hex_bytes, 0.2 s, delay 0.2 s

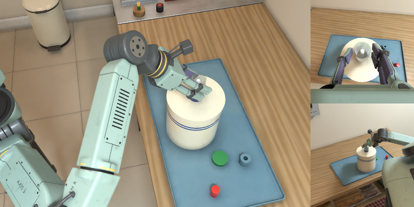R 100 623 512, 67 71 22, 31 0 -95, 53. Camera 853, -1 81 58, 100 1 0

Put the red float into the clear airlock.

89880F6A27F77F47F78F4
